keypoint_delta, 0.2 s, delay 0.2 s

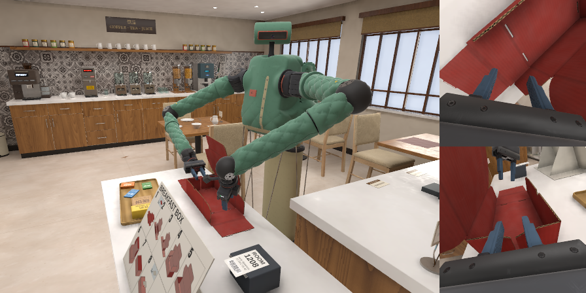R -97 566 1301, 40 25 -88, -91 -1 -42, 35. L 37 560 1029, 3 90 44, 40 -42 82, 56. Base. Camera 1499, 0 29 96, 100 0 0

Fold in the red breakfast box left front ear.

R503511499506503504498506499 L477477524501497496547492516 B500500500
